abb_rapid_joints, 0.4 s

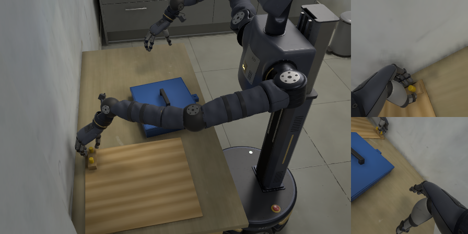R joints 44 105 -50 121 92 -44 7, 424 -424 163, 0 0 -100, 97 25 0, 96, tips 15 -12 123, 21 102 125, 4 107 125, -13 107 121, -28 104 102. L joints 78 5 -81 36 50 -57 48, 775 98 54, 0 0 -100, -99 -15 0, 30, tips 15 -24 124, 21 -69 125, 4 -69 126, -12 -70 122, -28 -72 110. Torso joints 599. Base. Camera 595 1012 1040, -13 -72 -69, -98 17 0
T_ROB_R: MoveAbsJ [43.8,104.5,-49.7,120.8,92.2,-43.6,6.9], vmax, fine, tool0;
T_ROB_R: g_MoveTo 96.0;
T_ROB_R: Set_thumb [14.9,-12.2,123.0];
T_ROB_R: Set_index [20.6,102.0,125.4];
T_ROB_R: Set_middle [3.9,106.5,125.5];
T_ROB_R: Set_ring [-12.6,107.0,121.2];
T_ROB_R: Set_little [-27.6,104.3,102.2];
T_ROB_L: MoveAbsJ [77.6,5.4,-80.5,35.9,49.8,-57.2,47.7], vmax, fine, tool0;
T_ROB_L: g_MoveTo 29.9;
T_ROB_L: Set_thumb [14.9,-24.3,124.4];
T_ROB_L: Set_index [21.3,-69.2,125.3];
T_ROB_L: Set_middle [3.8,-69.2,125.7];
T_ROB_L: Set_ring [-12.2,-70.2,121.6];
T_ROB_L: Set_little [-27.6,-72.0,109.6];
Set_torso [599.3];
Set_base [0.0,0.0,0.0];

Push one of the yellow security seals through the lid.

T_ROB_R: Set_thumb [15.2,-12.3,122.7];
T_ROB_R: Set_index [20.8,105.6,124.0];
T_ROB_R: Set_middle [3.9,107.3,124.7];
T_ROB_R: Set_ring [-12.6,106.6,121.4];
T_ROB_R: Set_little [-27.7,103.7,102.6];
T_ROB_L: g_MoveTo 18.4;
T_ROB_L: Set_thumb [14.9,-29.3,124.4];
T_ROB_L: Set_index [21.3,-64.2,125.3];
T_ROB_L: Set_middle [3.8,-62.1,125.8];
T_ROB_L: Set_ring [-12.2,-64.2,121.7];
T_ROB_L: Set_little [-27.7,-66.0,109.6];
Set_base [0.1,0.0,0.0];
